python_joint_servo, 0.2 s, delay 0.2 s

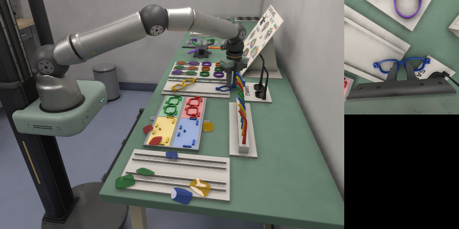R joints -12 66 35 51 -34 70 -86, 672 304 22, 1 0 -100, 81 59 1, 22. Torso joints 481. Camera 622 -803 522, -17 84 -51, 98 18 -3
arm.servo_j([-0.207, 1.161, 0.607, 0.886, -0.590, 1.227, -1.502])
arm.gripper.move(0.022)
torso.move(0.481)

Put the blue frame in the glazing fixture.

arm.servo_j([-0.179, 1.090, 0.605, 0.959, -0.567, 1.228, -1.441])
arm.gripper.move(0.019)
